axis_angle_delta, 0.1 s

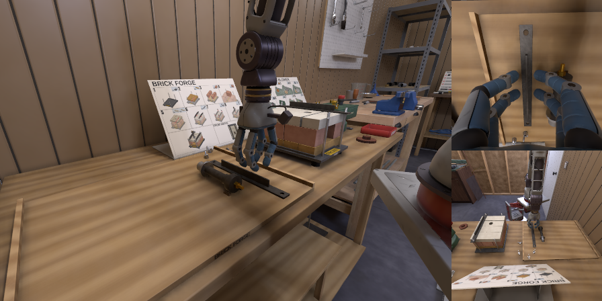R 586 -200 892, 0 0 -100, 50 86 0, 23, tips 19 -20 146, 18 20 147, -18 20 147, -18 -20 147. Base. Camera 501 288 1096, 30 -89 -34, -95 -32 -1

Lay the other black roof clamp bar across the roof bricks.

position: 2.5 -1.4 -1.7; gripper: 1.5; thumb: 0.0 0.4 0.0; index: 0.0 -0.5 0.0; middle: 0.0 -0.5 0.0; ring: 0.0 0.5 0.0
base: 0.0 0.0 0.0
